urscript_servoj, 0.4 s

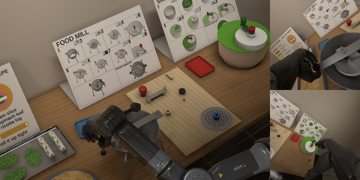R joints 138 14 -69 82 -91 111 -112, 436 -10 443, 0 0 -100, 100 0 0, 96, tips 15 -12 123, 21 106 124, 4 106 125, -13 107 122, -28 104 102. L joints 139 95 -102 69 85 -80 -15, 386 710 186, 0 0 -100, -98 -21 0, 31, tips 16 -24 125, 22 -69 125, 4 -70 125, -13 -65 122, -28 -66 109. Torso joints 194. Base. Camera -567 945 1350, 67 -26 -70, -41 -91 -6
servoj([2.4020, 0.2392, -1.2116, 1.4233, -1.5860, 1.9403, -1.9536]) # right
rq_move(0) # right
set_thumb([0.015, -0.012, 0.123]) # right
set_index([0.021, 0.106, 0.124]) # right
set_middle([0.004, 0.106, 0.125]) # right
set_ring([-0.013, 0.107, 0.122]) # right
set_little([-0.028, 0.104, 0.102]) # right
servoj([2.4257, 1.6548, -1.7759, 1.2084, 1.4912, -1.3928, -0.2630]) # left
rq_move(173) # left
set_thumb([0.016, -0.024, 0.125]) # left
set_index([0.022, -0.069, 0.125]) # left
set_middle([0.004, -0.070, 0.125]) # left
set_ring([-0.013, -0.065, 0.122]) # left
set_little([-0.028, -0.066, 0.109]) # left
set_torso([0.194])
set_base([0.000, 0.000, 0.0000])

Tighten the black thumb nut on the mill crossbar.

servoj([2.2935, 1.6210, -1.7338, 1.4449, 1.0024, -1.5364, 0.7864]) # left
rq_move(170) # left
set_thumb([0.015, -0.023, 0.125]) # left
set_index([0.021, -0.070, 0.125]) # left
set_ring([-0.013, -0.071, 0.122]) # left
set_little([-0.028, -0.073, 0.109]) # left
set_base([0.000, 0.000, 0.0003])
